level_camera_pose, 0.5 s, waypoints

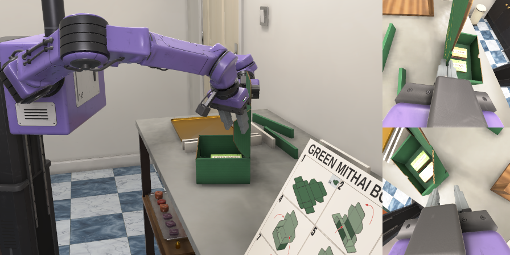R 110 342 1206, 24 86 46, 81 8 -58, 38. L 166 376 1497, -6 57 -82, -100 0 7, 5. Base. Camera 539, -1 27 96, 100 3 0
R527585552524586546581508442038 L542594624494557418400500507005 B500500500

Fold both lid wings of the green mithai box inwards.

R538594554505558582600501493038 L542594624494557418400500507006
